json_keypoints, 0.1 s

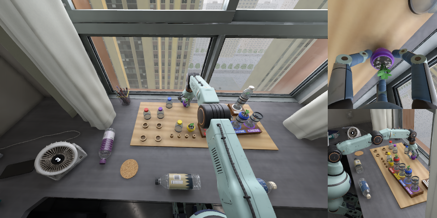R 705 39 48, 10 0 -99, 99 10 10, 52, tips 0 -34 146, 29 17 146, -30 17 146. Base. Camera 55 212 691, 67 1 -74, 2 -100 0
{"arm": {"points": [692.9, 38.8, 167.8, 669.8, 35.6, 44.7, 741.0, 42.5, 52.2], "thumb": [0.0, -34.3, 146.0], "index": [28.9, 16.7, 145.8], "middle": [-29.8, 17.0, 146.1]}, "base": [0.0, 0.0, 0.000]}

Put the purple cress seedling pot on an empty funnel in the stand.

{"arm": {"points": [692.0, 36.3, 184.5, 676.4, 33.8, 62.2, 732.8, 39.3, 68.2], "thumb": [0.0, -27.3, 145.2], "index": [21.6, 12.4, 144.8], "middle": [-22.8, 13.3, 144.4]}}
